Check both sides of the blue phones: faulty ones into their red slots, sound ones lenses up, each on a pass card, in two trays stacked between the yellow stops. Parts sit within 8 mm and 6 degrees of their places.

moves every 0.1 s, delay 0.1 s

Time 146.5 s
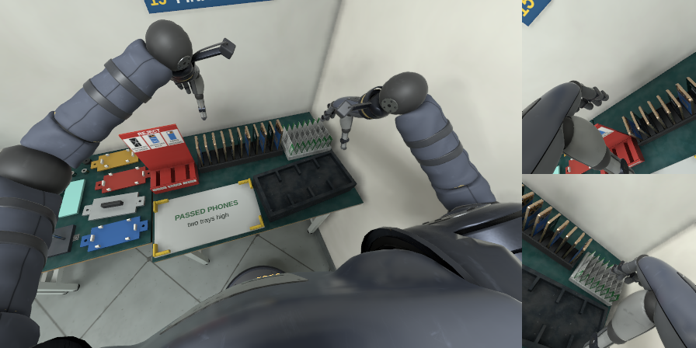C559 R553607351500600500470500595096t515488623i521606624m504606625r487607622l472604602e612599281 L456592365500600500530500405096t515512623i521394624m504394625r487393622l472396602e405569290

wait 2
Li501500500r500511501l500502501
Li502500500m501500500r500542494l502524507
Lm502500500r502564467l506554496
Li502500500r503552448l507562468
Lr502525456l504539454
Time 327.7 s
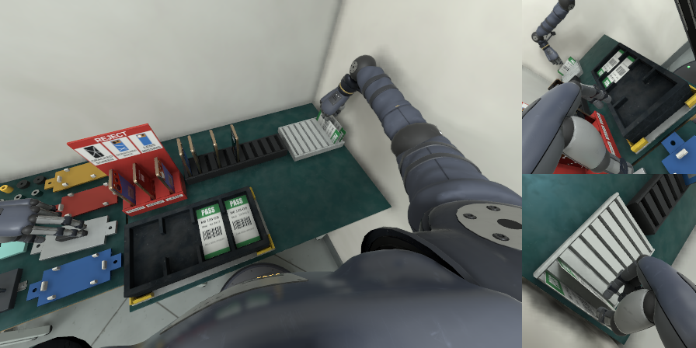C559 R573642405532586540417545469004t515533624i516561625m506543575r490540566l479539560e586585320 L381616277516598506403517482090t515506624i524400625m506401625r490460566l478461560e364552200

R497514502
R497518502500500501500t500503500i500498500
R499516501t500504500i500497500
R500510500t500504500
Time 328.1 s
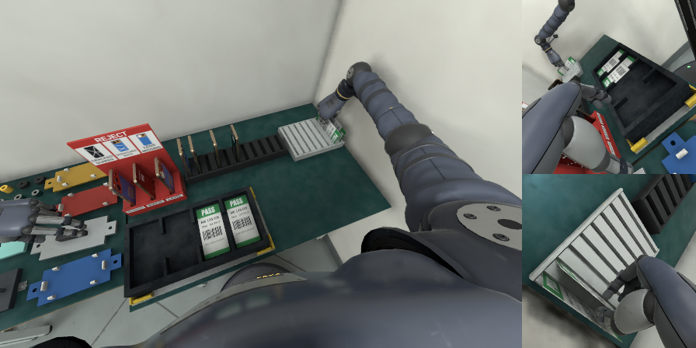C559 R571648406530587540416544468001t515535624i516559625m506543575r490540566l479539560e582586321 L381616277516598506403517482090t515506624i524400625m506401625r490460566l478461560e364552200

R501505500t500504500i500497500
Ri500497500
Rt499503500i500497500
R499499500t499503500i500496500
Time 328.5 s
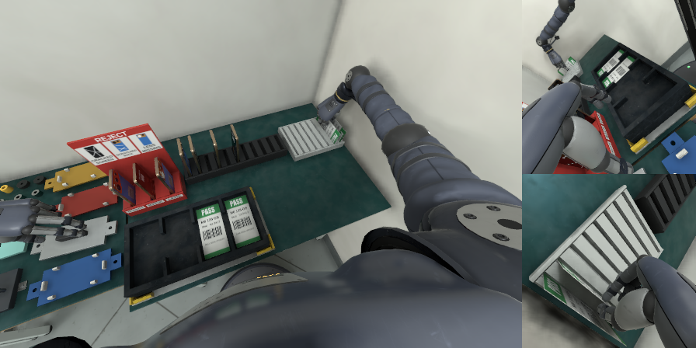C559 R572650406530587540416544468000t515538624i516556625m506543575r490540566l479539560e582586321 L381616277516598506403517482090t515506624i524400625m506401625r490460566l478461560e364552200

Rt500504500i500499500
Rt500501499i500498499
Rt501505498i501494498m500500498r500500498l500500499
R500497500t501508497i502489496m500500497r500500497l501500497
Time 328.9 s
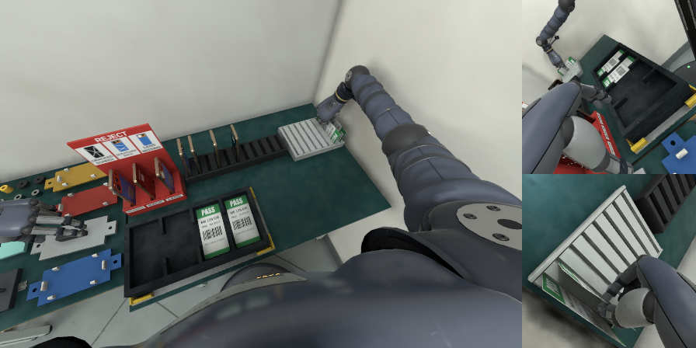C559 R571649406530587540416544468000t515540624i516556625m506543575r490540566l479539560e582586321 L381616277516598506403517482090t515506624i524400625m506401625r490460566l478461560e364552200

R500492499t501509497m500500497
R499482498t501509497i502490496m500500497r500500497l501501497
R496475496499500500500m500500497r500500497l501500497
R490472488498500500500m500500497
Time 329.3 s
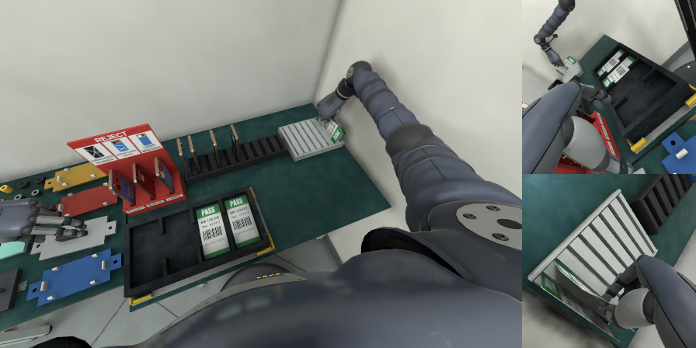C559 R570643405530587539416544468000t515542623i517553625m506543570r490540562l479540556e584585320 L381616277516598506403517482090t515506624i524400625m506401625r490460566l478461560e364552200

R485473477497500499500m500500497r500500497l500500498
R478478464496500498500m500500497l500500498
R472483455495500498500
R470487451494500498500m500500497r500501497l500501498
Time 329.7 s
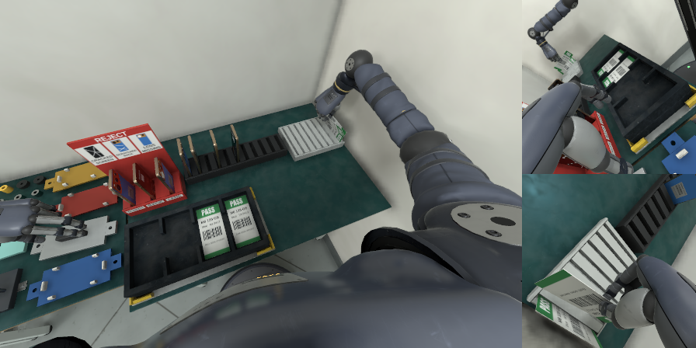C559 R561633391532588535417544466000t515542623i517553625m506544567r490540559l479539553e593588314 L381616277517598506403517482090t515506624i524400625m506401625r490460566l478461560e364552200

R470489452493500499500
R469490451493501500500
R468489449493501501500m500501498r500501499l500501499
R465490449493501503500
